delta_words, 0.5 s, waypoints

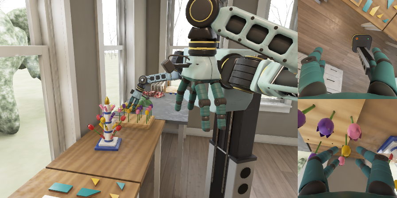R -125 446 1421, -44 90 -2, 5 0 -100, 40, tips 19 -28 131, 19 28 131, -19 29 131, -19 -29 132. L 115 155 444, 0 100 0, -30 0 96, 112, tips 19 66 131, 19 -66 131, -19 -66 131, -19 66 131. Base. Camera 604, 0 26 97, 100 -1 0

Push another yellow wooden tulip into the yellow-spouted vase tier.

R down 41 away 2 tipaway 0 open 1t500500499i500500500r500500500 L right 0 B500500500
